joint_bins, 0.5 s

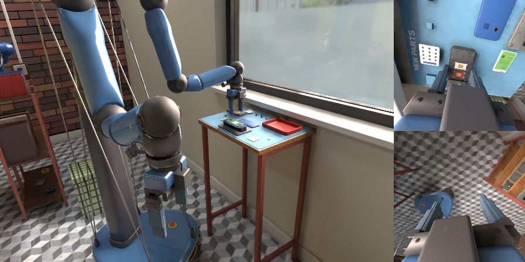R joints 32 16 98 0 -114 -32, 453 -449 111, 0 0 -100, 0 -100 0, 94. L joints 44 5 96 0 -102 -81, 357 486 24, -1 0 -100, -59 -80 1, 51. Torso joints 737. Base. Camera 694 -839 495, -37 84 -39, 93 38 -6

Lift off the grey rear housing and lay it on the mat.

128 128 128 128 128 128 255 128 127 122 128 135 128 165 128 128 128 128
